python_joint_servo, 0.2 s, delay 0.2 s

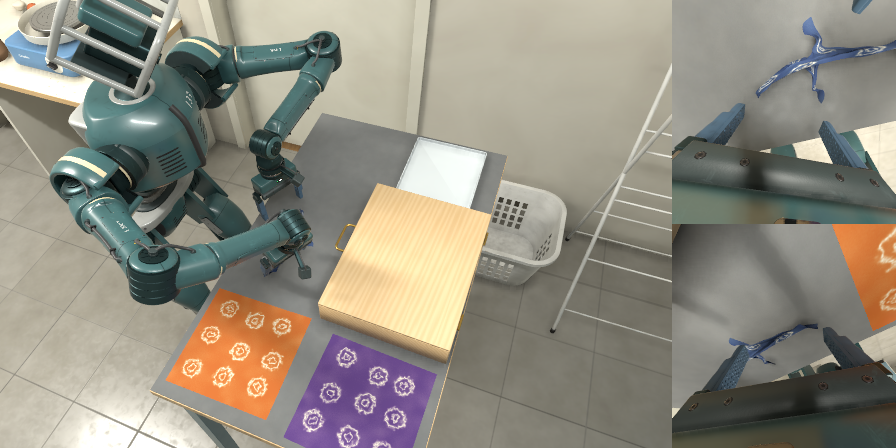R joints 102 29 -116 99 -61 69 -95, 396 -85 51, -31 16 -94, -45 -89 0, 104. L joints 95 30 -106 130 -100 76 -105, 315 67 51, 8 -4 -100, -45 -89 0, 104. Torso joints 351. Base. Camera 827 -661 1091, -27 55 -79, 92 38 -5
right.servo_j([1.773, 0.510, -2.026, 1.720, -1.060, 1.204, -1.664])
right.gripper.move(0.104)
left.servo_j([1.665, 0.517, -1.847, 2.265, -1.748, 1.321, -1.841])
left.gripper.move(0.104)
torso.move(0.351)
base.move(0.000, 0.000, 0.000)

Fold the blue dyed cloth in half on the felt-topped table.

right.servo_j([1.762, 0.495, -2.021, 1.707, -1.053, 1.204, -1.662])
right.gripper.move(0.108)
left.servo_j([1.660, 0.507, -1.849, 2.254, -1.768, 1.320, -1.812])
left.gripper.move(0.083)
